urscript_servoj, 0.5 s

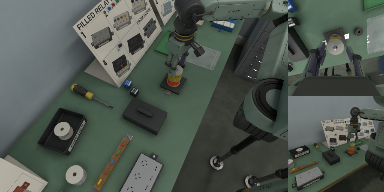R joints 92 109 -66 128 -60 96 -121, 531 -122 117, 0 0 -100, -30 -96 0, 62. Torso joints 508. Base. Camera 403 374 694, 26 -46 -85, -88 -48 -1
servoj([1.6092, 1.9044, -1.1456, 2.2395, -1.0466, 1.6752, -2.1113])
rq_move(124)
set_torso([0.508])
set_base([0.000, 0.000, 0.0000])

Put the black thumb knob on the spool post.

servoj([1.6982, 1.8681, -1.1564, 2.0939, -1.0977, 1.7601, -2.2902])
rq_move(130)
